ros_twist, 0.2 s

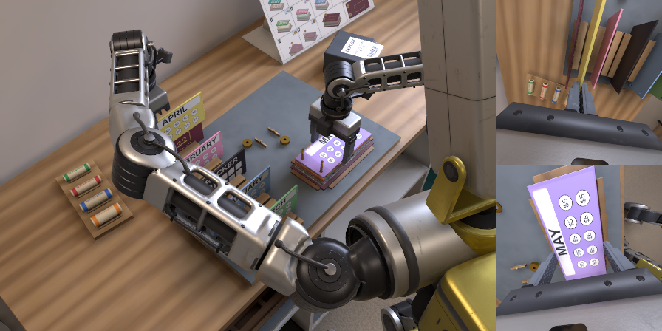R 465 -23 63, 0 1 -100, -91 -42 0, 85. L 563 366 195, 0 1 -100, -91 -42 -1, 3. Base. Camera -220 398 956, 61 -19 -77, -35 -94 -5

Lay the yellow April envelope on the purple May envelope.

right_twist: {linear: {x: 0.000, y: 0.000, z: 0.000}, angular: {x: 0.00, y: 0.00, z: 0.00}}
right_gripper: {position: 0.103}
left_twist: {linear: {x: 0.000, y: 0.000, z: 0.000}, angular: {x: 0.00, y: 0.00, z: 0.00}}
left_gripper: {position: 0.000}
cmd_vel: {linear: {x: 0.000, y: 0.000}, angular: {z: 0.00}}
